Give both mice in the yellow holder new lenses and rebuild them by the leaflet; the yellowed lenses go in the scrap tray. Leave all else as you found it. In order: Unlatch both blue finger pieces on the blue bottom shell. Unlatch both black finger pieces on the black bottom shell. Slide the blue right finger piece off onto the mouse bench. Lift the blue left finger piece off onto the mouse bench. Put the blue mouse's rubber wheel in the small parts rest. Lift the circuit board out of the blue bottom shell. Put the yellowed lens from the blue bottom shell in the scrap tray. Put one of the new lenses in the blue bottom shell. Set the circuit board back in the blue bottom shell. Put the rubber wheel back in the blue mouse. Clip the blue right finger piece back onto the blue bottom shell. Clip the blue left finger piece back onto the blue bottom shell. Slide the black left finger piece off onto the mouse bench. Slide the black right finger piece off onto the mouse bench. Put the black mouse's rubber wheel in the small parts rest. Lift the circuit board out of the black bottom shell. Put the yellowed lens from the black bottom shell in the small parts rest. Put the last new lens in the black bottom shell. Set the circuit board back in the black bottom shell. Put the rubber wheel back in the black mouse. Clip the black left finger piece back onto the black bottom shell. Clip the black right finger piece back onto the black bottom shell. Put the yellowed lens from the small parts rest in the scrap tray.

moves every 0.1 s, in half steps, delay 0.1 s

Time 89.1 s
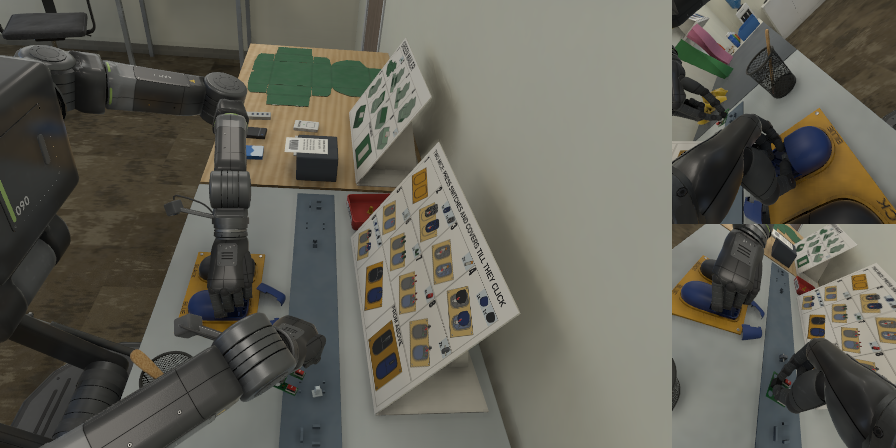C540 R492652343500600500535500594001t516535624i516557626m507545563r490543556l478541551e425607273 L461667384503600497494503600006t517468606i518438608m507456569r490458561l478460555e444612485

L498490501r500502503
L498484501m500500502r500500502
L499480503r500500502l501500502
L499476503
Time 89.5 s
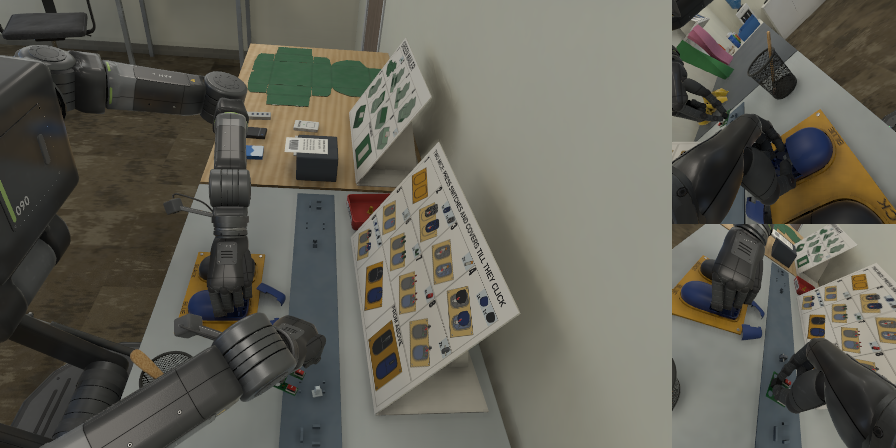C540 R492652343500600500535500594001t516535624i516557626m507545563r490543556l478541551e425607273 L461666383503600497494503600006t517468606i518438608m507457573r490460565l478461557e444611485

L500476504
L508478519500496500500l500500501
L516484539501490502500
L529484564501486502500
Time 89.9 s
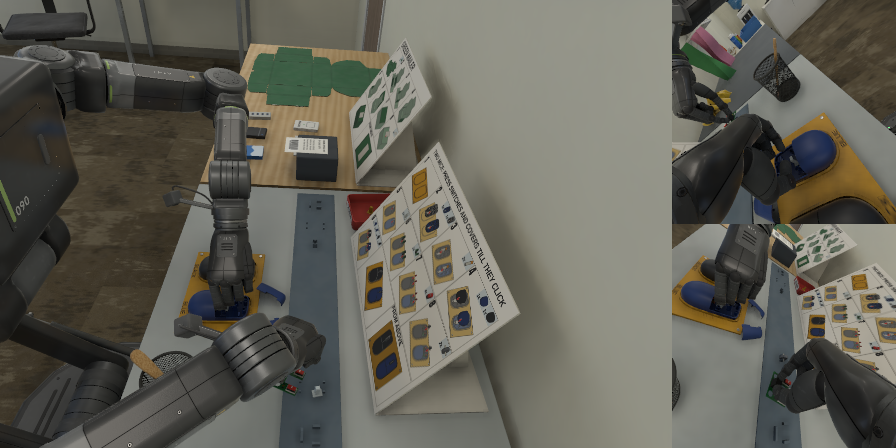C540 R492652343500600500535500594001t516535624i516557626m507545563r490543556l478541551e425607273 L462661386503600497492503600006t517468606i518438608m507456574r490459566l478461559e444608488

L537482580501482502500e469478557
L545478589501480502500e465474559
L545478589501480502500
L545478589501480502500
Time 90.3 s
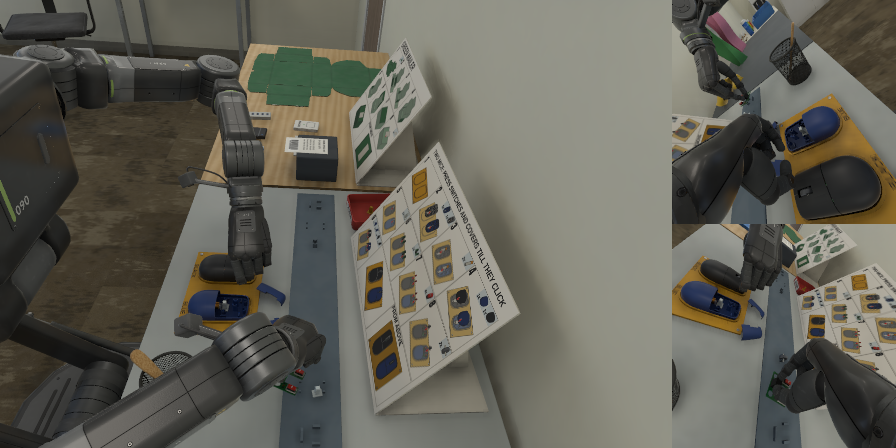C540 R492652343500600500535500594001t516535624i516557626m507545563r490543556l478541551e425606273 L469658399502600498482502598006t517468606i518438608m507456574r490459566l478461559e439605497

L545478589502480504500
L543478586502480504500
L540480581503482501500
L532484565503486501500
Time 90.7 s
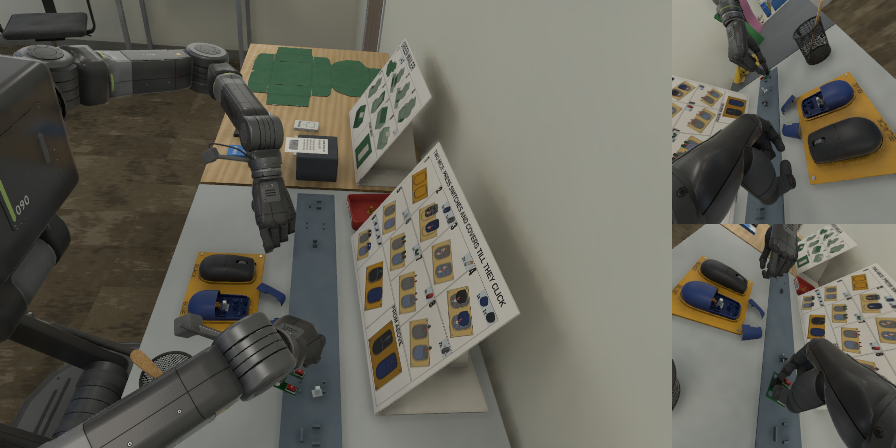C540 R492652343500600500535500594001t516535624i516557626m507545563r490543556l478541551e425607273 L478654417500600499468501595006t517468606i518438608m507456574r490459566l478461559e431602506

L522488547501488502500
L511492526
hold
L498498501
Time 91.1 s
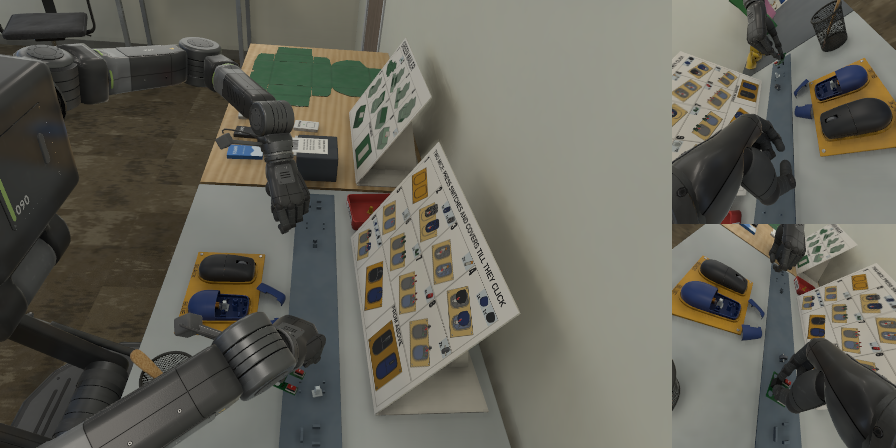C540 R492652343500600500535500594001t516535624i516557626m507545563r490543556l478541551e425607273 L483652427499600499460500592006t517468606i518438608m507456574r490459566l478461559e427601510

hold
hold
hold
R484500517500494500500
R469500536500490500500
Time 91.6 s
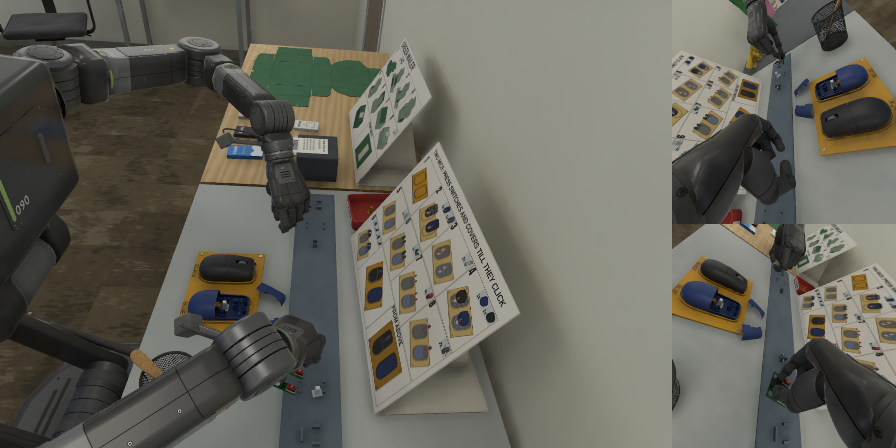C540 R492652344500600500534500594001t516535624i516557626m507545563r490543556l478541551e425607273 L483652427499600500460500592006t517468606i518438608m507456574r490459566l478461559e427601510

R453502561501484497500
R444504574501480497500
R436506581501478497500e516506514
R434504582501478497500e521504518 Le502492499
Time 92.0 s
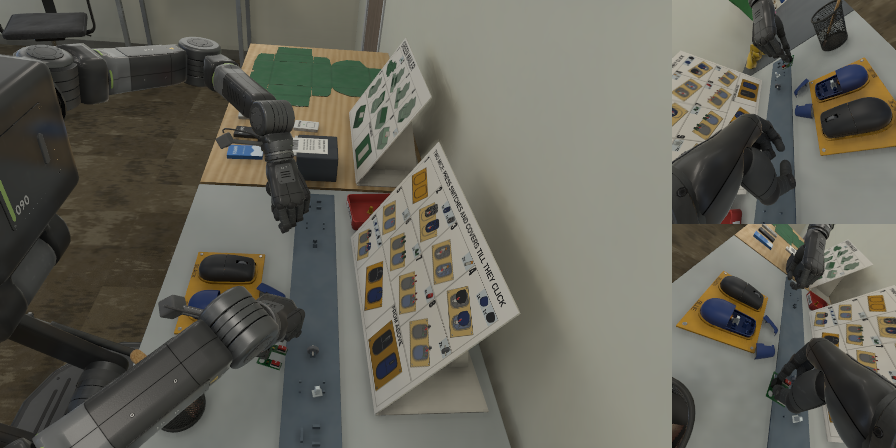C540 R481653358501600500522499598001t516535624i516557626m507545563r490543556l478541551e427608276 L483652427499600500460500592006t517468606i518438608m507456574r490459566l478461559e427601510

R433504583501478497500
R435504584501478497500
R435504584501476497500
R438504580501478497500
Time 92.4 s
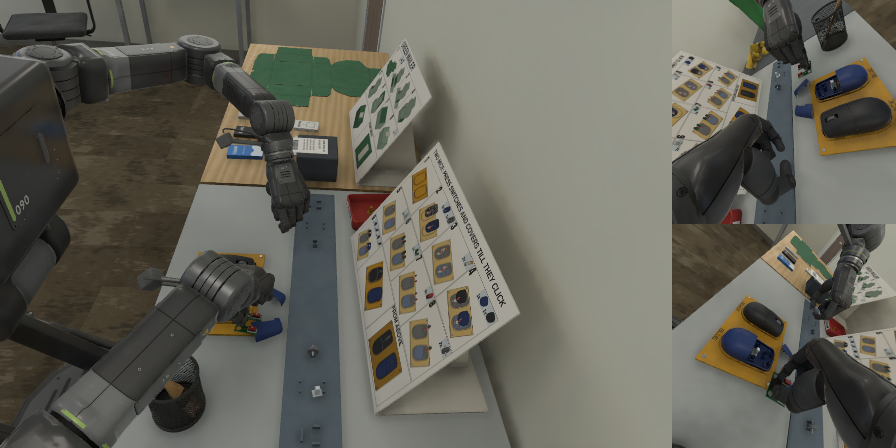C540 R469654374504600501507499600001t516535624i516557626m507545563r490543556l478541551e432611281 L483652427499600500461500592006t517468606i518438608m507456574r490459566l478461559e427600510

R448508565502482499500
R460512548502486499500
R477510525
hold
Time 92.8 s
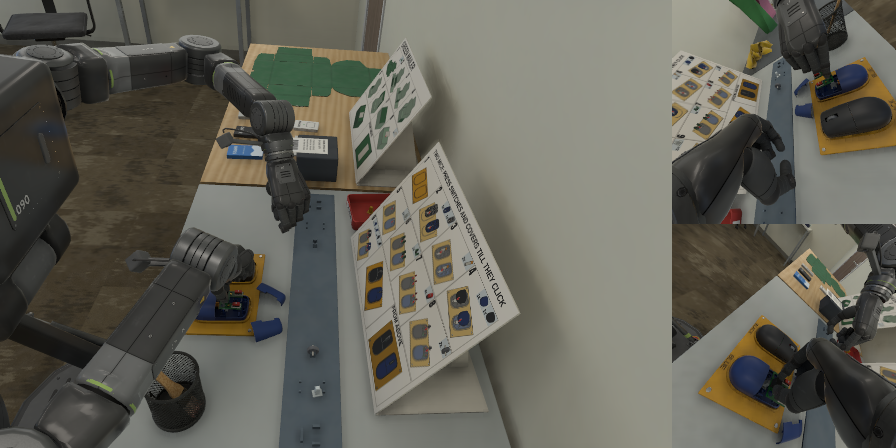C540 R461656384504600502497498600001t516535624i516557626m507545563r490543556l478541551e436613286 L483652427499600500460500592006t517468606i518438608m507456574r490459566l478461559e427600510

hold
hold
Ri502488495
hold
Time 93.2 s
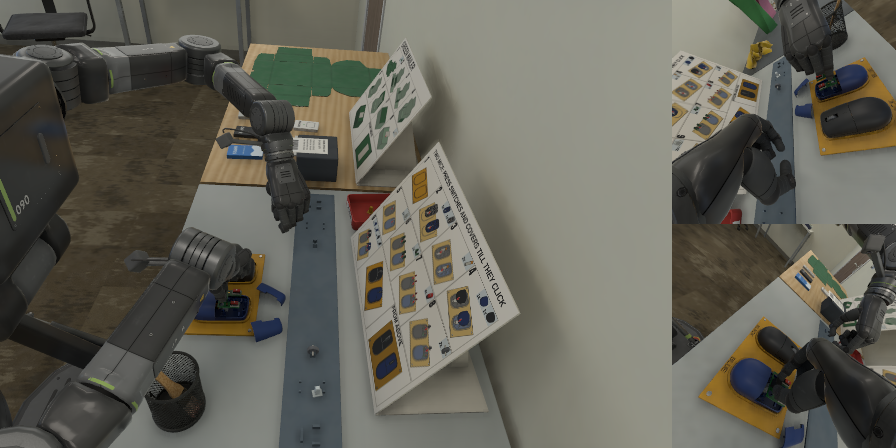C540 R461657384504600502497498600001t516535624i516557626m507545563r490543556l478541551e436614287 L483652427499600500461500592006t517468606i518438608m507456574r490459566l478461559e427600510

R500498496
hold
hold
hold
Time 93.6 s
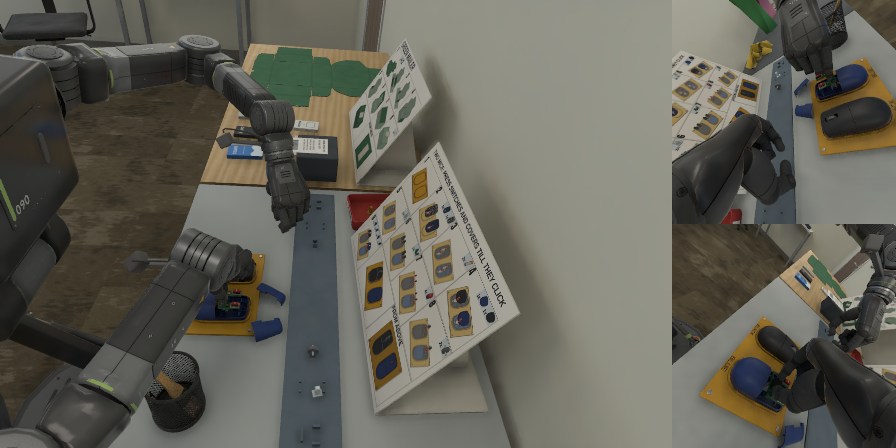C540 R461657384504600502497498600001t515534624i517557625m507545563r490543556l478541551e436614286 L483652427499600500460500592006t517468606i518438608m507456574r490459566l478461559e427600510

R498500501503504496500
R496502502504508491500
R494504501506508490500
R496504500504508491500i501490496
hold
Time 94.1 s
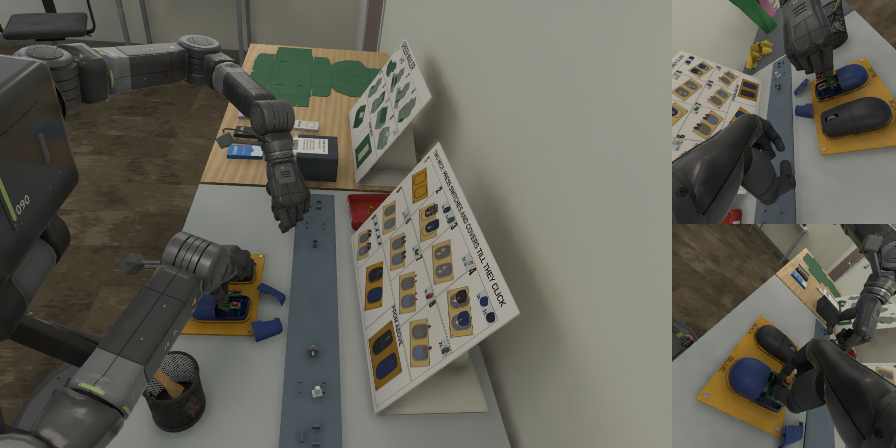C540 R461658384509599505501495600001t515534624i517557625m507545563r490543556l478541551e434615284 L483652427499600500460500592006t517468606i518438608m507456574r490459566l478461559e427600510

hold
R498498501
hold
hold
hold
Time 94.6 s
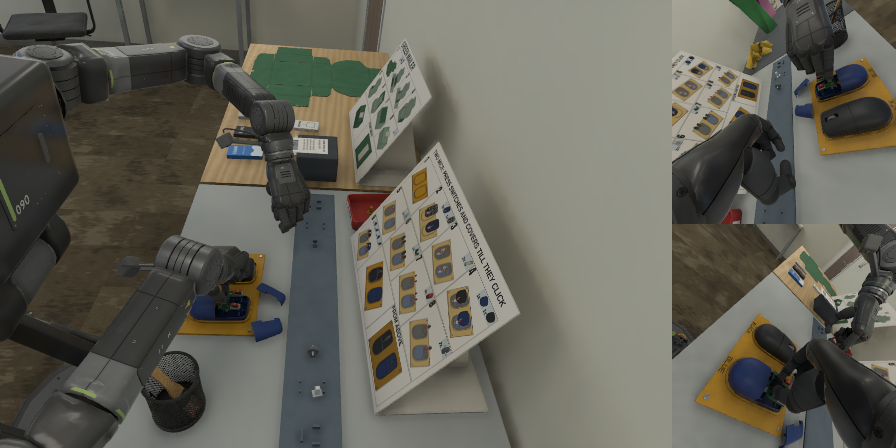C540 R461658384511599505503495600001t516535624i516557625m507545563r490543556l478541551e433615284 L483652427499600500460500592006t517468606i518438608m507456574r490459566l478461559e427600510

R497498499503496501500
R499500498505492502500
R499506498505494502500
R499510498
R497510499
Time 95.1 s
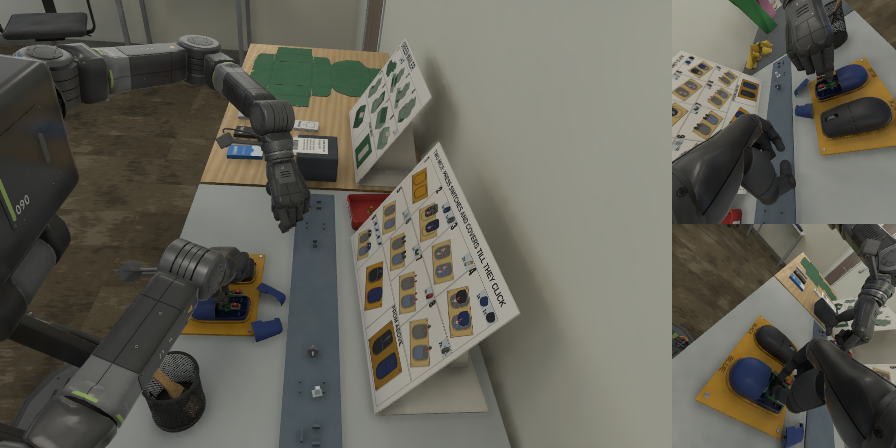C540 R461659384510599508499492600001t516535624i516557625m507545563r490543556l478541551e433616284 L483652427499600500460500592006t517468606i518438608m507456574r490459566l478461559e427600510

R497508499
hold
R497502499
hold
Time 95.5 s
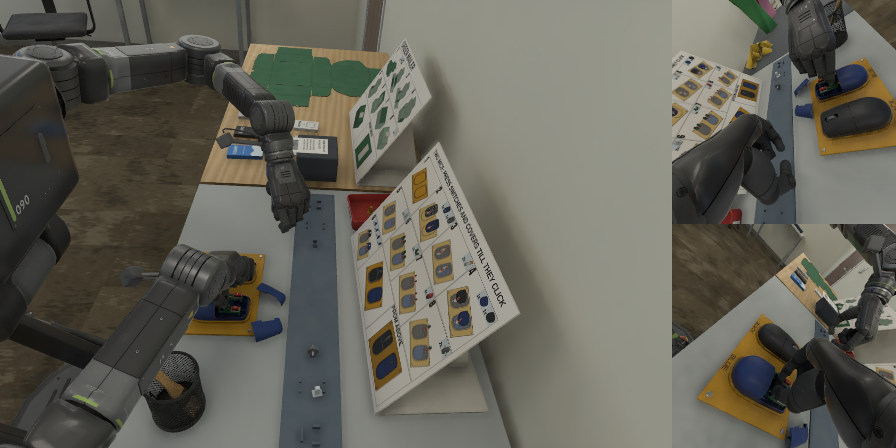C540 R461660384509599508499492600001t516535624i516557625m507545563r490543556l478541551e432617284 L483652427499600500460500592006t517468606i518438608m507456574r490459566l478461559e427600510

hold
hold
R500502500
R500506500e504496503
R498508501
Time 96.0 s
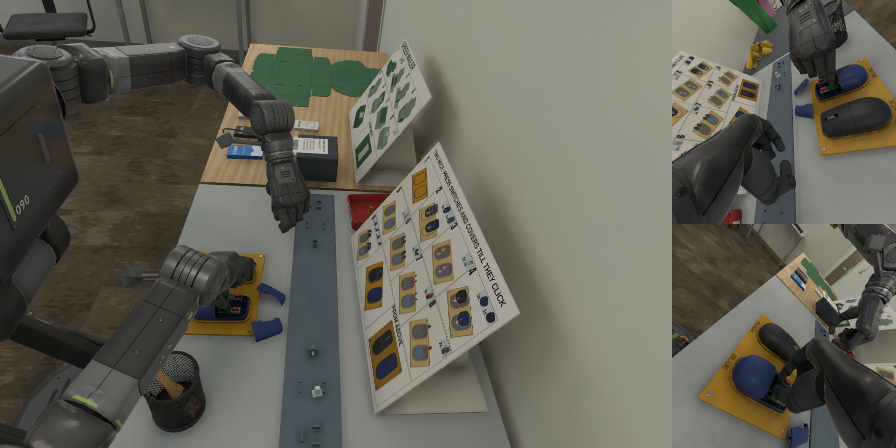C540 R461661384509599508499492600001t516535624i516557625m507545563r490543556l478541551e432617284 L483652427499600500460500592006t517468606i518438608m507456574r490459566l478461559e427600510

R498506501
R500504500497500499500
R500502500
hold
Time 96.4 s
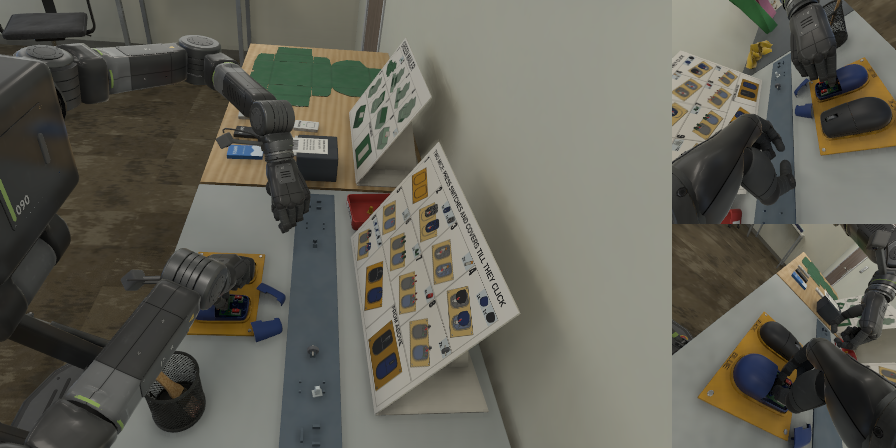C540 R461663384509599508499492600001t516535624i516557625m507545563r490543556l478541551e432617284 L483652427499600500460500592006t517468606i518438608m507456574r490459566l478461559e427600510

hold
hold
Rt501505499i501495499
Rt501500500i500499500
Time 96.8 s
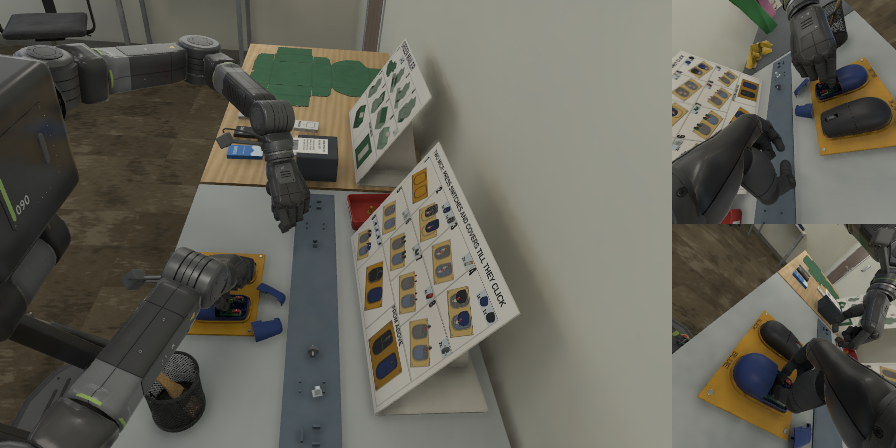C540 R461663384510599507499493600001t516534624i516557625m507545563r490543556l478541551e433617284 L483652427499600500460500592006t517468606i518438608m507456574r490459566l478461559e427600510

Rt500499500i500501500
Rt500498500i500501500
Rt500498500i500502500
Rt500497500i500503500
Rt500496500
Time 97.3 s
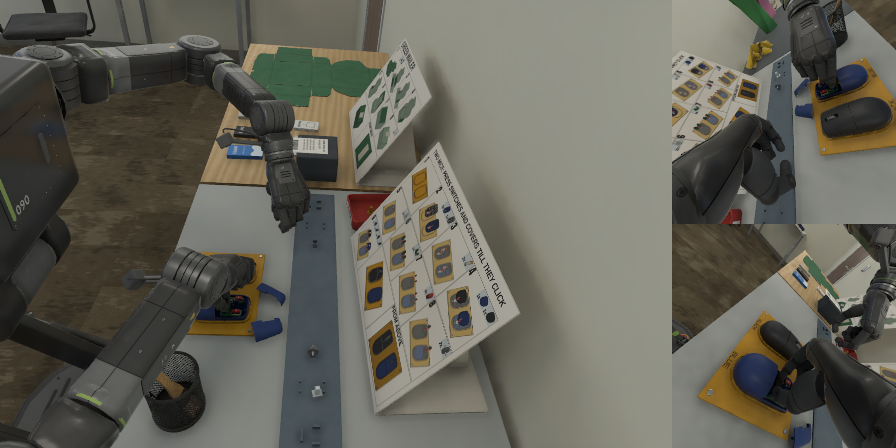C540 R461663384510599507499493600005t516532624i516559626m507545563r490543556l478541551e433617284 L483652427499600500460500592006t517468606i518438608m507456574r490459566l478461559e427600510

hold
Rt500497500
hold
R497490499
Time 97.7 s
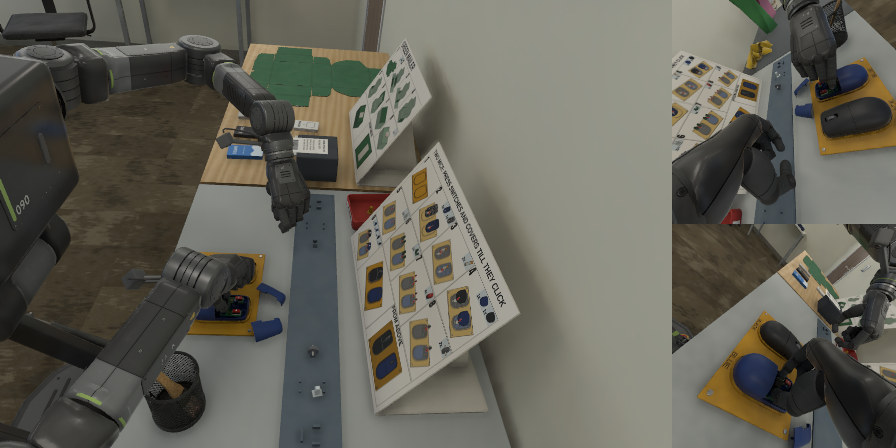C540 R461663385510599507499493600008t516530624i516562626m507545563r490543556l478541551e433617284 L483652427499600500460500592006t517468606i518438608m507456574r490459566l478461559e427600510

R497472499t500497500
R497466499t500499500i499502499m500500502r500499502l500499502
Rt500501501i499503500m500497504r500497503l500499504
Rt500502500m500500505r500499505l500499503
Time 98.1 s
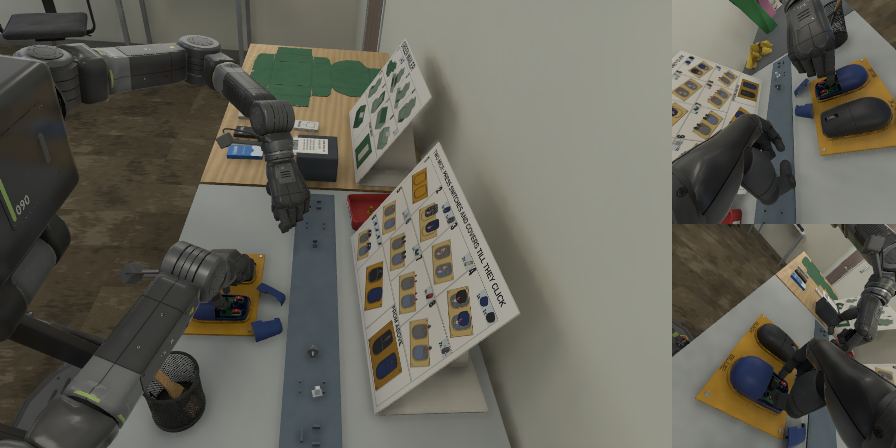C540 R461658384510599507499493600011t515527624i516562625m507545564r490542557l478541552e433615284 L483652427499600500461500592006t517468606i518438608m507456574r490459566l478461559e427600510

Rm500498505r500499503l501499505
Rm499500507l501499504
R504498498t499502500i500497500m499500506r500499506l501499504
R523498488501500502500t500503500i501495499r500499505
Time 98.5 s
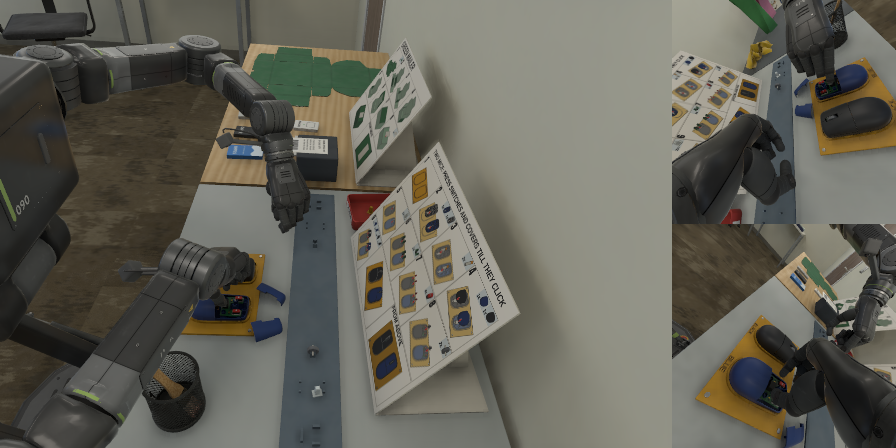C540 R461658384510599507499493600009t516529624i515565626m507542570r490541561l479539557e433615284 L483652427499600500460500592006t517468606i518438608m507456574r490459566l478461559e427600510

R547498473502498504500t501514496i502485495m500501499r500500501l500500499
R575498458500498504500t500501500i500498500m500500501r500500501l500500501
R593498449498500505500t500507498i501493498m500500499r500500499l500500499
R602498444499500507500t499494502i499507502m500500502r500500502l500500501
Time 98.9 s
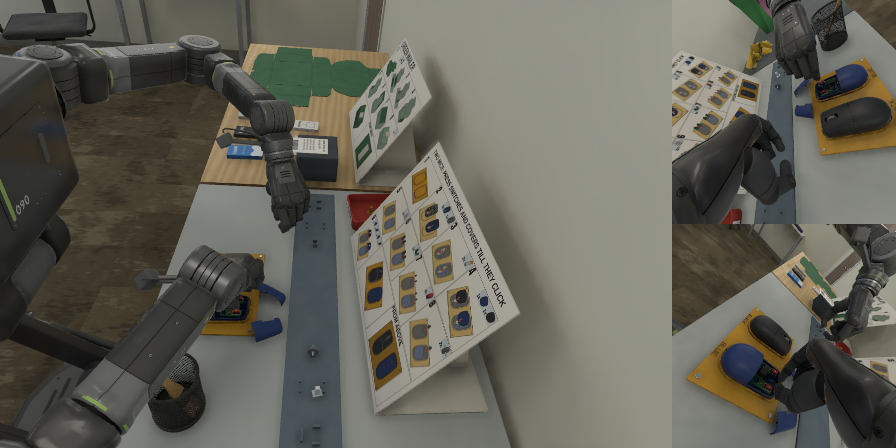C540 R472658379507599507498493600000t516536623i516556624m506543573r490540565l479539559e434614284 L483652427499600500460500592006t517468606i518438608m507456574r490459566l478461559e427600510

R602500444499498507500r500500501
R602500444501498506500
R599500448500498504500e533490537
R584504454500500504500
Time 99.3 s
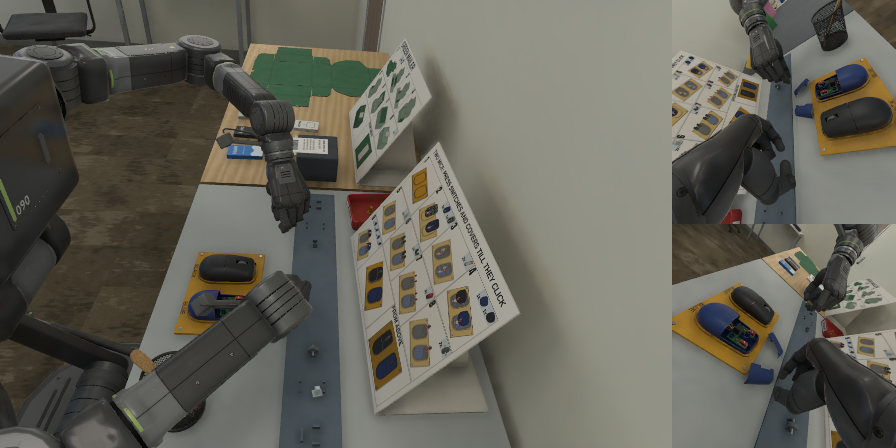C540 R490659369502600507498493600004t515533624i516560625m506544575r490540566l478539559e437614288 L483652427499600500461500592006t517468606i518438608m507456574r490459566l478461559e427600510

R563508465497500504500
R533508481
hold
R499498498
